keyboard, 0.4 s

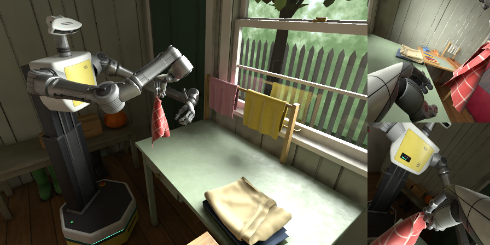R -136 410 1090, -19 97 18, -69 -26 67, 0, tips 19 55 132, 29 59 137, 5 41 130, -11 46 128. L -45 612 1213, -73 47 -49, -56 0 83, 35, tips 14 -25 134, 25 -76 135, 6 -76 135, -11 -77 131. Base. Camera 1598, -1 46 89, 100 2 0

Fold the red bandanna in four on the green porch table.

R> thumb 0 -1 0 L> x1
